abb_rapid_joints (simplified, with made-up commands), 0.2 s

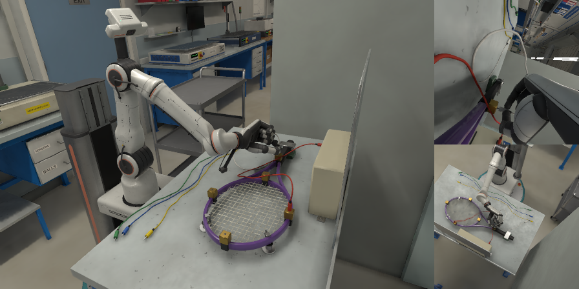R joints -4 -2 129 82 67 138, 602 248 98, 87 38 -30, -39 92 5, 0, tips 23 52 155, 26 77 157, 10 64 90, -15 61 80, -31 59 73. Torso joints 288. Base. Camera 870 -755 619, -43 79 -44, 89 46 -5
MoveAbsJ [-4.2,-1.9,129.4,82.3,66.9,137.8], v10, fine, tool0;
g_MoveTo 0.0;
Set_thumb [23.2,52.3,154.9];
Set_index [26.1,77.3,156.8];
Set_middle [9.6,64.0,90.4];
Set_ring [-14.7,61.0,80.4];
Set_little [-31.4,59.5,72.8];
Set_torso [288.2];
Set_base [0.0,0.0,0.0];

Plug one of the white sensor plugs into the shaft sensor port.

MoveAbsJ [-4.3,-2.1,129.3,82.3,66.8,138.1], v20, fine, tool0;
Set_thumb [25.7,63.8,149.7];
Set_index [28.1,66.5,150.9];
Set_middle [9.5,63.9,90.6];
Set_ring [-15.0,61.2,80.2];
Set_little [-30.5,59.3,73.3];
Set_base [0.1,0.0,0.0];
